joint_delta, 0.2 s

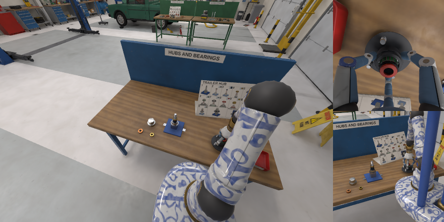R joints 24 31 -9 119 9 31 -105, 399 -206 54, -1 1 -100, 41 91 0, 58, tips 0 -37 145, 32 20 146, -31 18 146. Torso joints 578. Base. Camera 20 155 760, 66 4 -75, 6 -100 0

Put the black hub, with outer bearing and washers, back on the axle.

R488453490497486548516485t500540480i453472465m545473466 T501 B500500500
